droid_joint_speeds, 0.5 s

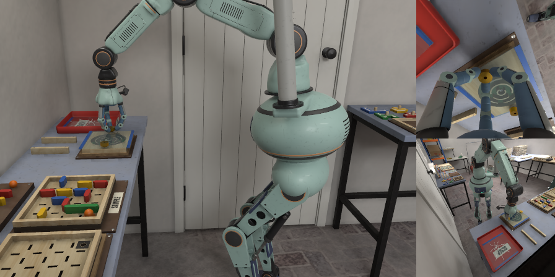R joints -26 52 75 -6 45 -118, 522 269 50, 0 -1 -100, -85 53 0, 21, tips 0 -19 146, 16 8 146, -16 9 147. Torso joints 268. Base. Camera -327 1221 457, 41 -85 -34, -90 -44 2

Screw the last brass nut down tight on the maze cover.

[0.00, 0.00, 0.01, 0.01, -0.02, 2.08, 0.96, 0.000, 0.002, -0.002, -0.001, 0.000, -0.002, 0.002, -0.003, -0.002, 0.000, 0.000, 0.000, 0.000]
